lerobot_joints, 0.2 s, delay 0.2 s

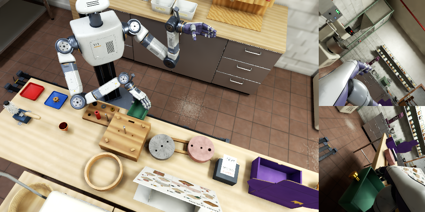R joints 48 10 -72 113 9 -87 28, 481 89 891, 36 -17 -92, 68 72 13, 96, tips 17 -14 122, 21 111 121, 4 107 126, -12 106 122, -28 100 104. L joints 47 34 20 130 5 -86 95, 502 466 1368, 99 -10 10, -9 -99 -12, 96, tips 15 12 123, 21 -106 124, 4 -106 125, -13 -107 122, -28 -104 102. Torso joints 678. Base. Camera 1201 -189 2134, -45 27 -85, 45 89 4
{"right_j1.pos": 47.6, "right_j2.pos": 10.0, "right_j3.pos": -71.7, "right_j4.pos": 112.6, "right_j5.pos": 9.0, "right_j6.pos": -86.7, "right_j7.pos": 28.2, "right_grip.pos": 100, "right_thumb_x.pos": 17.0, "right_thumb_y.pos": -14.1, "right_thumb_z.pos": 122.2, "right_index_x.pos": 20.7, "right_index_y.pos": 110.9, "right_index_z.pos": 121.3, "right_middle_x.pos": 4.2, "right_middle_y.pos": 106.5, "right_middle_z.pos": 125.7, "right_ring_x.pos": -12.4, "right_ring_y.pos": 105.7, "right_ring_z.pos": 122.1, "right_little_x.pos": -27.6, "right_little_y.pos": 100.2, "right_little_z.pos": 104.3, "left_j1.pos": 47.4, "left_j2.pos": 33.5, "left_j3.pos": 19.5, "left_j4.pos": 130.1, "left_j5.pos": 5.4, "left_j6.pos": -86.3, "left_j7.pos": 94.7, "left_grip.pos": 100, "left_thumb_x.pos": 15.0, "left_thumb_y.pos": 12.0, "left_thumb_z.pos": 123.1, "left_index_x.pos": 21.1, "left_index_y.pos": -105.7, "left_index_z.pos": 124.2, "left_middle_x.pos": 4.0, "left_middle_y.pos": -106.2, "left_middle_z.pos": 125.3, "left_ring_x.pos": -12.6, "left_ring_y.pos": -106.9, "left_ring_z.pos": 121.5, "left_little_x.pos": -28.2, "left_little_y.pos": -104.4, "left_little_z.pos": 102.2, "t1.pos": 678.4, "forward.pos": 0.0, "left.pos": 0.0, "turn_left.pos": 0.0}

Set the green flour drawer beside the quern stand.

{"right_j1.pos": 49.7, "right_j2.pos": 10.3, "right_j3.pos": -67.8, "right_j4.pos": 111.5, "right_j5.pos": 19.1, "right_j6.pos": -87.6, "right_j7.pos": 23.7, "right_grip.pos": 96, "right_thumb_x.pos": 11.1, "right_thumb_y.pos": 14.1, "right_thumb_z.pos": 125.2, "right_index_x.pos": 20.7, "right_index_y.pos": 86.7, "right_index_z.pos": 127.5, "right_middle_x.pos": 5.6, "right_middle_y.pos": 80.4, "right_middle_z.pos": 126.4, "right_ring_x.pos": -11.5, "right_ring_y.pos": 92.2, "right_ring_z.pos": 124.1, "right_little_x.pos": -27.8, "right_little_y.pos": 100.8, "right_little_z.pos": 104.3, "left_j1.pos": 47.4, "left_j2.pos": 33.5, "left_j3.pos": 19.5, "left_j4.pos": 130.2, "left_j5.pos": 5.4, "left_j6.pos": -86.3, "left_j7.pos": 94.7, "left_grip.pos": 100, "left_thumb_x.pos": 15.0, "left_thumb_y.pos": 12.0, "left_thumb_z.pos": 123.1, "left_index_x.pos": 21.1, "left_index_y.pos": -105.6, "left_index_z.pos": 124.2, "left_middle_x.pos": 4.0, "left_middle_y.pos": -106.2, "left_middle_z.pos": 125.3, "left_ring_x.pos": -12.6, "left_ring_y.pos": -106.9, "left_ring_z.pos": 121.5, "left_little_x.pos": -28.2, "left_little_y.pos": -104.4, "left_little_z.pos": 102.2, "t1.pos": 678.5, "forward.pos": -0.1, "left.pos": 0.0, "turn_left.pos": 0.0}
